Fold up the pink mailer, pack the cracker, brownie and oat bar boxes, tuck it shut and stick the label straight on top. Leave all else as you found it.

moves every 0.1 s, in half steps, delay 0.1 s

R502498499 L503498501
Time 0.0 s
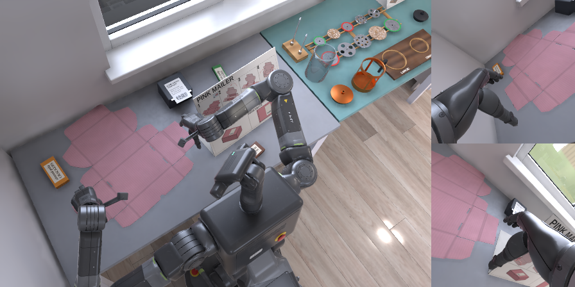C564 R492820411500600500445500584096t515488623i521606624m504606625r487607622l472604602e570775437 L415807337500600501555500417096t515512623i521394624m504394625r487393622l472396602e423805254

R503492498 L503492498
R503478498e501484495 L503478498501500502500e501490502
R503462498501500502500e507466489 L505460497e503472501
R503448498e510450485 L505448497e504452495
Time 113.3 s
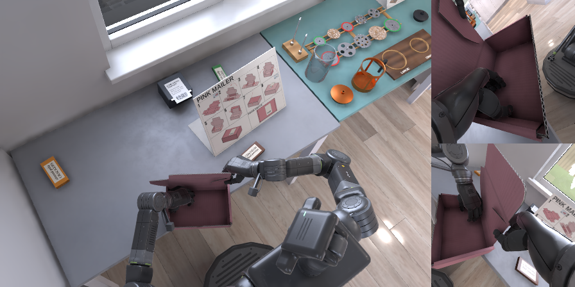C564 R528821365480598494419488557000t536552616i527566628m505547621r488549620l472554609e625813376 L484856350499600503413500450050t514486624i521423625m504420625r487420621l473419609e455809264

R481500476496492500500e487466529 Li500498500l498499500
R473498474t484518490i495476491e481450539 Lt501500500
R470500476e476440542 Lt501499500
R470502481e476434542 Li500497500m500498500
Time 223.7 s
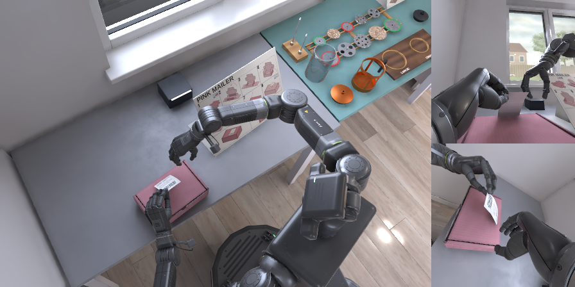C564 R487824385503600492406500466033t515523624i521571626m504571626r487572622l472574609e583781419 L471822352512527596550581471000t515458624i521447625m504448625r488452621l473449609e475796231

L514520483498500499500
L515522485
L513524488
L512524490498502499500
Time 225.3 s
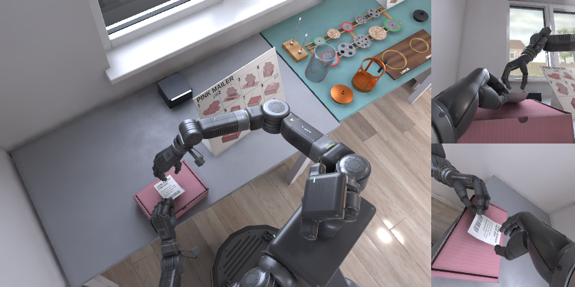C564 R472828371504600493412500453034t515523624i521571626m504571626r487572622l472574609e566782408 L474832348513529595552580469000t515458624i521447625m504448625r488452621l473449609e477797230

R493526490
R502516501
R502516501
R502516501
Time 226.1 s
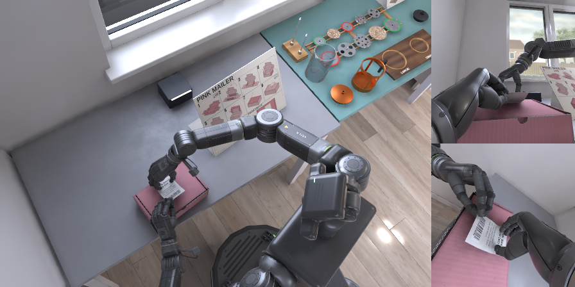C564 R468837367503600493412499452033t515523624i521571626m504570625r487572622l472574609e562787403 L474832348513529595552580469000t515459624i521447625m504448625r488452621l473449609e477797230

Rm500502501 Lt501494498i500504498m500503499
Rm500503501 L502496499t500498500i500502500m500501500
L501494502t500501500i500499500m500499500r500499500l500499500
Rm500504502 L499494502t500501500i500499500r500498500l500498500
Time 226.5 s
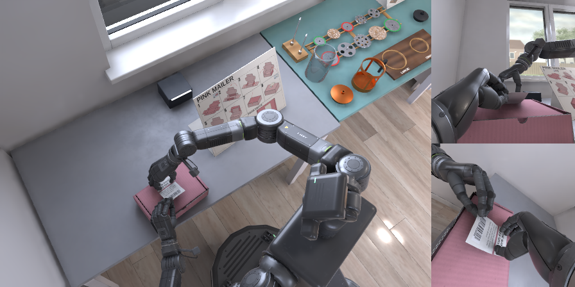C564 R468838367502600494412499452033t515522624i521571626m504570624r487572622l472574609e562787403 L474832348513529595552580469000t515459624i521447625m504447625r488452621l473449609e477798231

L499494502t500499500i500501500m500501500r500501500l500501500
Lt500500499i500500499m500500499r500499500l500499500
L500494500t500502500i500498500m500498500r500498500l500498500
Rm499505503 L501496498t500509500i500490500m500490500r500489501l499487501
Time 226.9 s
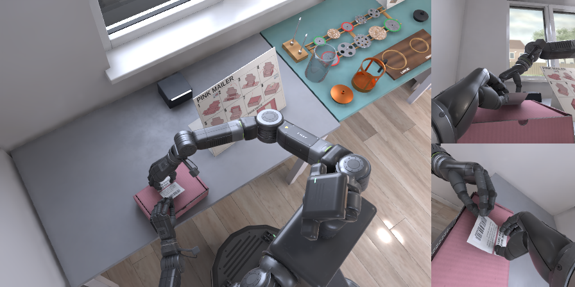C564 R468838367502600494412499453033t515522624i521571626m504570624r487572622l472574609e562787403 L474831348513529595552580469000t514460624i521446625m504447625r488452621l473449609e476797230

L504496493t501512500m500490501r500485501l499488500
L509498487t501511499l500493500
L515496481t502506499m500497500l500495499
Rt499500500m500506503 L522496475t503503499
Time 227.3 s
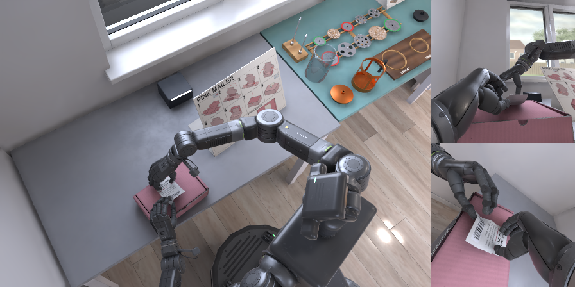C564 R468838367502600493412499452033t516523624i521571626m504570625r487572622l472574609e562787403 L474831347513529595552580469021t513473624i521437625m504437626r488438622l472437609e477797230

L525496470t501500501i500498500m500498500r500498500l500495500
Rm500507503 L525494470t500498501
L525494472t499497501
Rt499499501 L518494482
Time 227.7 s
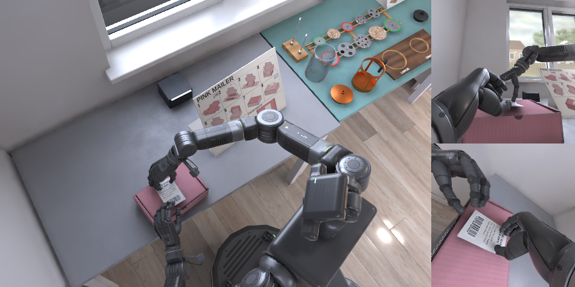C564 R468838367502600493412498452033t515523624i521571626m504570625r487572622l472574609e562787403 L479830341513529595552580469024t515475624i521435625m504435625r488435622l472432609e478794225

Rm500507503
Rt499499500m500508503 Lt500499500
Rt499498500
hold
hold
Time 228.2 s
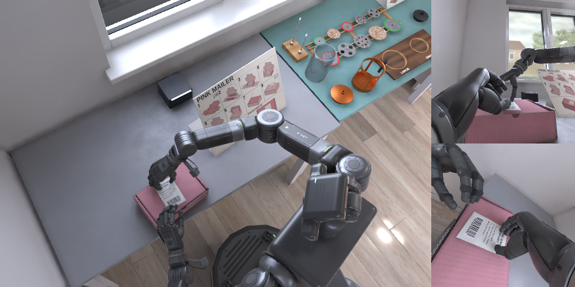C564 R468838367502600493412498453033t515522625i521571626m504570625r487572622l472574609e563787403 L481830339513529595552580469022t515472625i521435625m504435625r488434622l472432609e479793223

hold
Rm499508503
Rm499509503 L499500502
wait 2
L501498502
hold
R503512503501498496500t500498500
R503512503501494496500m500510503
R504512505501492498500t500499500
R504512505499492498500t501501500
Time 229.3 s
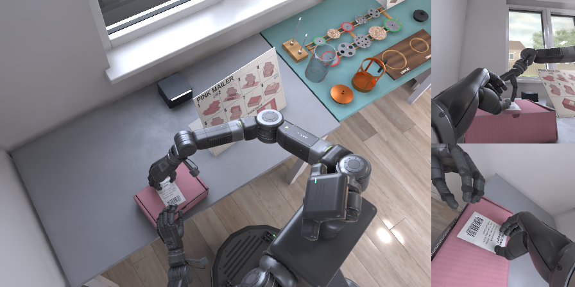C564 R468838367502600494413499451035t514521625i521571626m504571625r487572622l472574609e562787402 L481830339513529595552580469022t515472625i521435625m504435625r488434622l472432609e478793223

R504512505499490496500
R501512504499490496500
R501512504499490498500t500501500
R503512503501490498500
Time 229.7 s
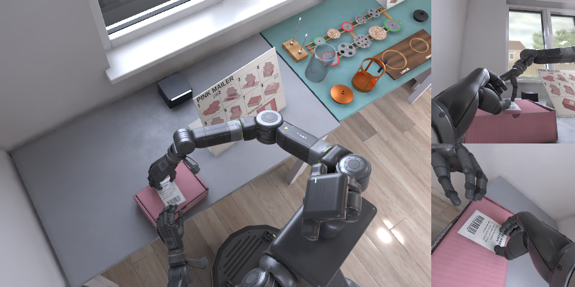C564 R468838368502600494416499445034t515522625i521571626m504571625r487572622l472574609e561787402 L481830339513529595552580469022t515472625i521435625m504435625r488434622l472432609e478793223

R503512503
R503512503499496496500
Rt498501500m500510504
R502512501
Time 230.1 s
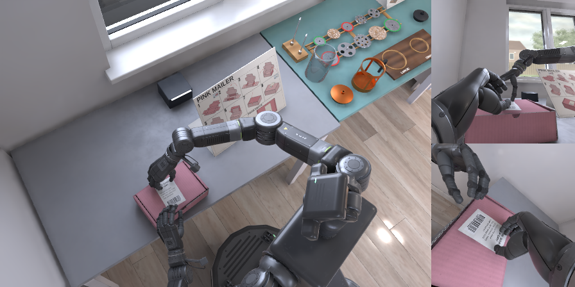C564 R468838368503600494419499442034t516522625i521571626m504571625r487572622l472574609e561787401 L481830339513529595552580469022t515472625i521435625m504435625r488434622l472432609e478793223

Rt498500499
hold
Rt501499500m499511503
R504510501 L500496500501500502500
R504500501 L493488498496504514500
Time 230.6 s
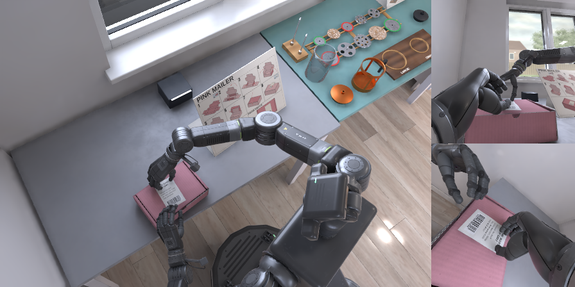C564 R468838368503600494419498441034t515522624i521571626m504571625r487572622l472574609e561788401 L481830339513529595552580469022t515472625i521435625m504435625r488434622l472432609e478793223

R503488503501500498500 L486478494493510527500
R505470503 L483474492492514536500
R509454504500502500500m500502501e505472517 L483478492490514536500
R526458495499516502500m500493498 L486480496490512536500
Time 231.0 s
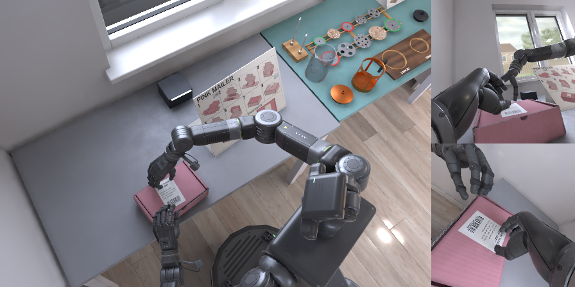C564 R468834368504600494419500442039t515522624i521571626m503581628r487572622l472574609e561786402 L478826337513536592534586462022t515472625i521434625m504435625r488434622l472432609e478788221

R543474483499530504500m501491497 L487484498490512536500t500502500i500498500m500498500r500497500l500498500
R550486473497538505500 L487486499492514536500
R547488470498540507500m500496499 L488488501492514536500
R541490469497540505500 L486492502492514536500
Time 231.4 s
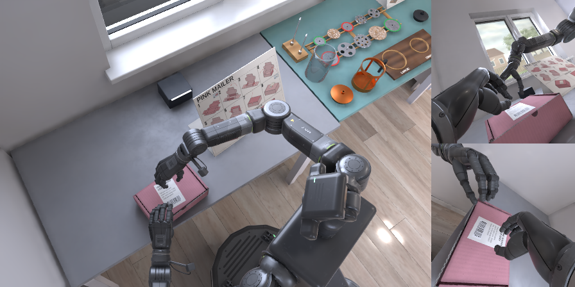C564 R476829365499600493409496459035t515522624i521571626m504573625r487572622l472574609e568783410 L474824337511545589507588454025t515473625i521433625m504433626r488432622l472430609e476783220

R539492470497538505500m500499500 L485496504489514534500t500502500i500498500m500498500r500499500l500498500
R535494471497538505500 L482496511484518525500r500498500
R532496472499540504500 L478500519479522512500t500502500m500498500
R528496473500540506500 L472504527474524503500
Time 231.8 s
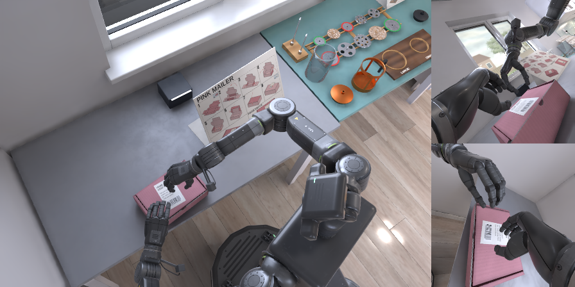C564 R483828359493600493401492486034t515522624i521571626m504571625r487572622l472574609e574785413 L471824338511555583484583447029t515475625i521431625m504431626r488430622l473428609e475779221

R523496472498540507500 L468510532471524500500t500502500i500498500m500498500r500498500l500498500
R518498474500540506500 L465516539470524498500t500503500i500497500m500497500r500497500l500497500e460478572
R515500473502540506500 L465518539470524498500e463480579
R510502470504538505500 L476510526481516499500
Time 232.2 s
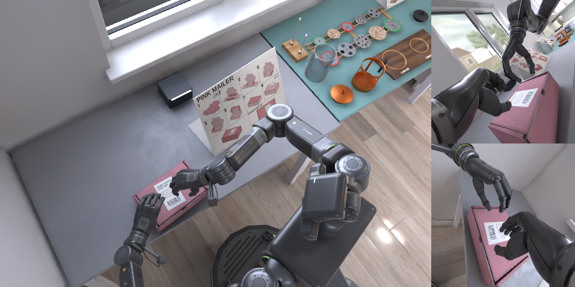C564 R487828354487599496402488514034t515522624i521571626m504571625r487572622l472574609e573790410 L464827344524570567473571435034t515477624i521429625m504429626r488428622l473426609e468776231

R508502469506538505500 L493502510492506500500
R505506467507538502500
R503506466509538502500e448514444
R499510469509540502500e447512438 L504498499
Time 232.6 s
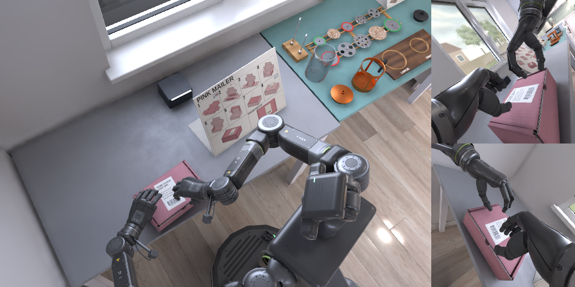C564 R488829348484599503409484539034t515522624i521571626m504571625r487572622l472574609e566795402 L462828346527574561470567432035t515478624i521428625m504428626r488427622l473425609e465775239

R498512471509540504500e452514435
R497514474509538504500e458516433
R495514476507538504500e462514432
R494518481507536504500
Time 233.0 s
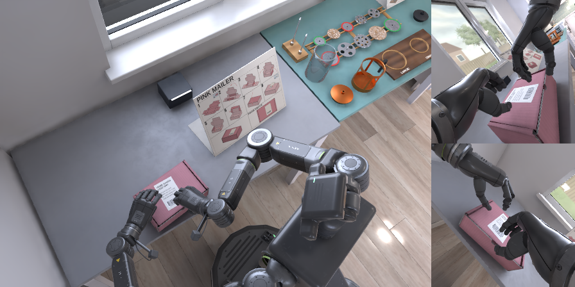C564 R487832342484598513424479562034t515522624i521571626m504571625r487572622l472574609e557798389 L462829346527574561470567432036t515478624i521428625m504428626r488427622l473425609e465775238

R494520487507532502500
R497528490504520501500
R501530496
R502520499
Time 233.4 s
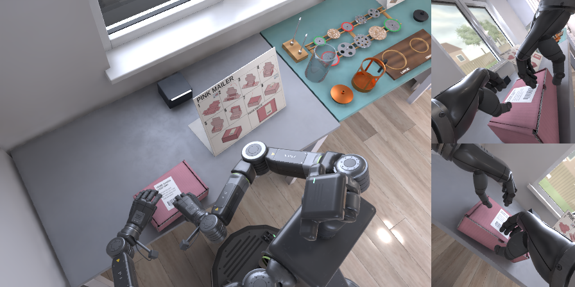C564 R485837340486597520437476574034t515522624i521571626m504571625r487572622l472574609e552801378 L462828346527574561470567432036t515478624i521428625m504428626r488427622l473425609e465775238

hold
hold
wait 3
L504498499
hold
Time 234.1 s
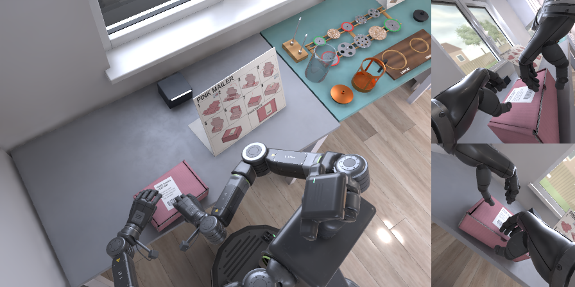C564 R485839340486597520437476574034t515522624i521571626m504571625r487572622l472574609e552802377 L462828346527574561470567432036t515478624i521428625m504428626r488427622l473425609e465775238

hold
L504496499
hold
hold
R502502501
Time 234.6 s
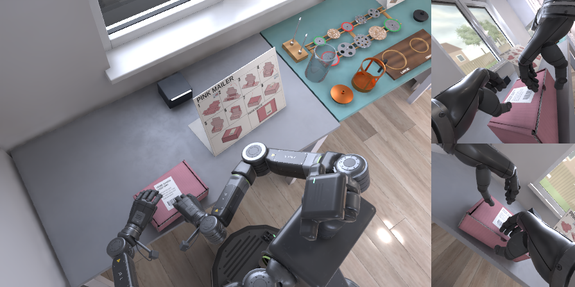C564 R485839340486597520437476574034t515522624i521571626m504571625r487572622l472574609e552802377 L462828346527574561470567432036t515478624i521428625m504428626r488427622l473425609e465775238

R501506502
R501506502
R499502504
R499500504
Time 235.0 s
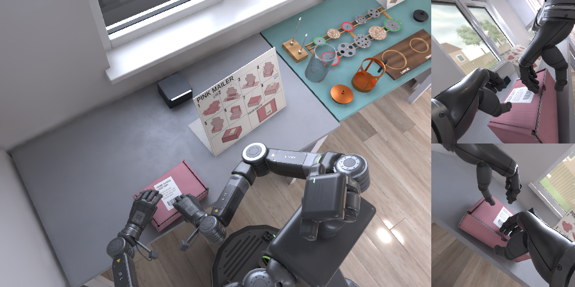C564 R485840340486597520437476574034t515522624i521571626m504571625r487572622l472574609e553803377 L462828346527574561470567432036t515478624i521428625m504428626r488427622l473425609e465775238

R498498507
R498498507
R498498507
R500498506
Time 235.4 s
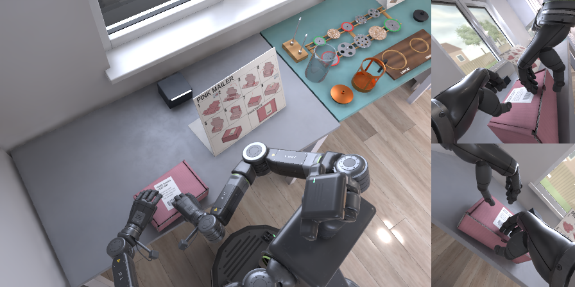C564 R484840341486597520437476574034t515522624i521571626m504571625r487572622l472574609e553803378 L462828346527574561470567432036t515478624i521428625m504428626r488427622l473425609e465775238

R500498506
R500498506
R498498507
Rm500501500
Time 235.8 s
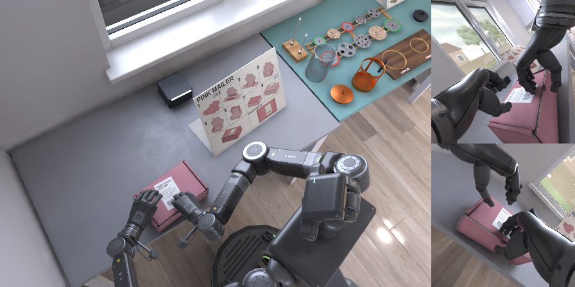C564 R484840342486597520437476574034t515522624i521571626m504571625r487572622l472574609e553803378 L462828346527574561470567432036t515478624i521428625m504428626r488427622l473425609e465775238

hold
hold
R502494501 L507496540
R504490499 L514494579498500501500
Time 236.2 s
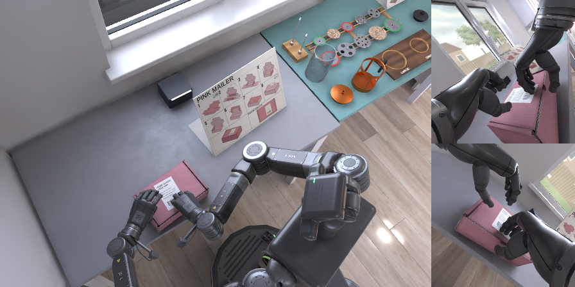C564 R483840343486597520437476574034t515522624i521571626m504572625r487572622l472574609e553802379 L462828346527574561470567432036t515478624i521428625m504428626r488427622l473425609e465775238

R511488488 L519494596493500504500
R519492478 L518496591488500508500
R515496481 L518502578478500510500
L517506568472498512500
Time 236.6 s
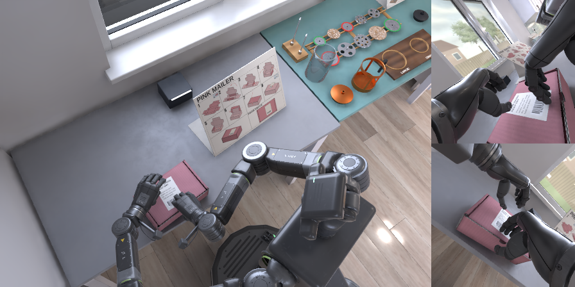C564 R485839341486597520437476574034t515522624i521571626m504572625r487572622l472574609e553803378 L465828363526577558469563429036t515478624i521428625m504428626r488427622l473425609e462775252

L518510555469498515500
L514514542471500515500
L509516524480500510500
L504516507
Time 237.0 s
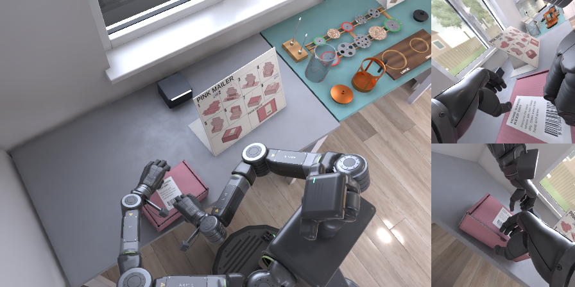C564 R485839340486597520437476574034t515522624i521571626m504572625r487572622l472574609e553803377 L467831373519588543465547419036t515478624i521428625m504428626r488427622l473425609e460765268

L502514499
L501510498
L502508499
L504508501
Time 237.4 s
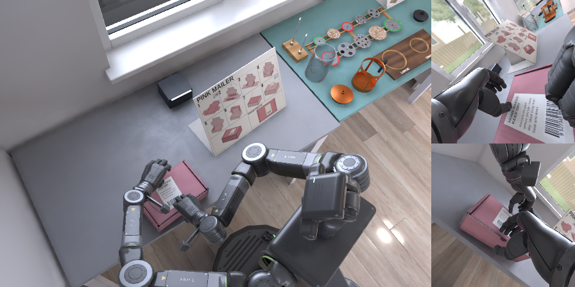C564 R485839339486597520437476574034t515522624i521571626m504572625r487572622l472574609e553803377 L468835375517591537464541416036t515478624i521428625m504428626r488427622l473425609e460765270

L504506501
L504506501t500501500
Lt500502500
hold
hold
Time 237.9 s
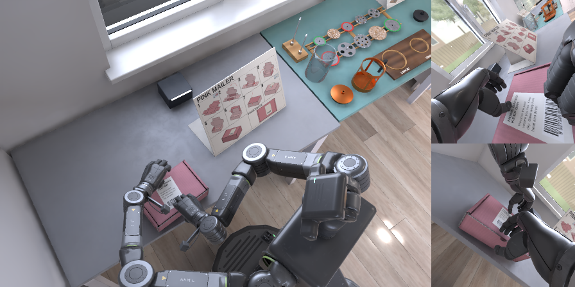C564 R485839339486597520437476574034t515522624i521571626m504572625r487572622l472574609e553803377 L468835375516591537464541416034t515477624i521428625m504428626r488427622l473425609e460766271

R501478504e493486506 Lt500503501
R499462511501500502500e493478510
R497466526502504506500e499482517 Lt500503501
R497484538501510510500 Lt500504501
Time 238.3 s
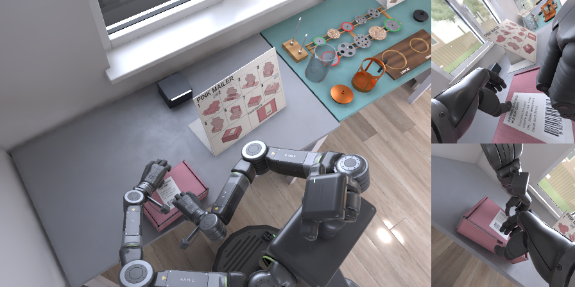C564 R485834341485597520438475574034t515522624i521571626m504572625r487572622l472574609e552801378 L467835375516591537464541416035t515477624i521428625m504428626r488427622l473425609e460766271

R494494545502512514500
R494496545502512514500
R493504540
R492510531 Lt499504500
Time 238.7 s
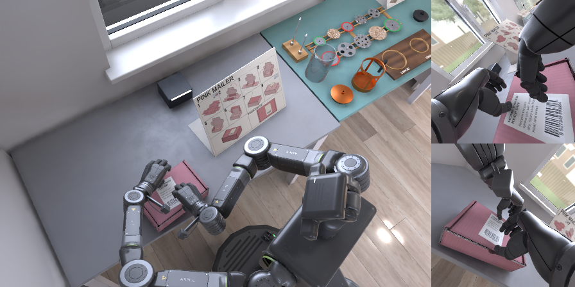C564 R483833350479595522446469578034t515522624i521571626m504572625r487572622l472574609e554800382 L468835375516591537464541416035t515478624i521428625m504428626r488427622l473425609e460766271

R494514516
R498512507
R502512499
R502508499 Lt499504501
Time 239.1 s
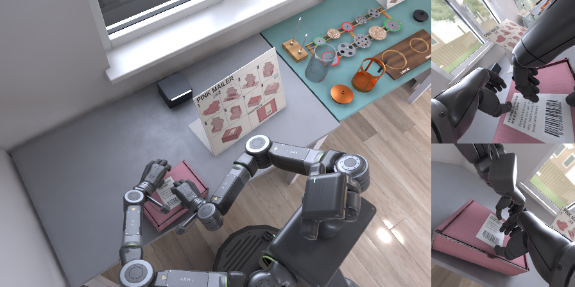C564 R482836353478595523446469578034t515522624i521571626m504572625r487572622l472574609e555801384 L468835375516591537463541416035t515478624i521428625m504428626r488427622l473425609e460766271

R502506501 Lt499505501
R502502501
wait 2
R501500504 Lt500505501
R500500506
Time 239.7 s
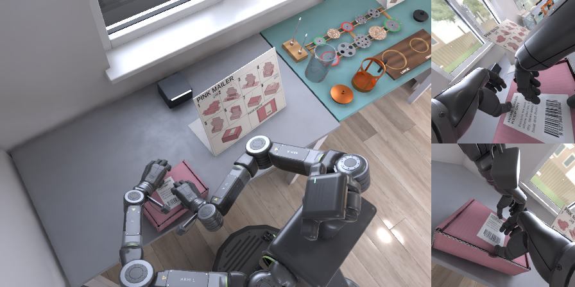C564 R482837353478595522446469578034t515522624i521571626m504572625r487572622l472574609e556802384 L468835375516591537463541416035t515478624i521428625m504428626r488427622l473425609e460766271

R498500507
R498500507t499500500
R498500507
R498500509
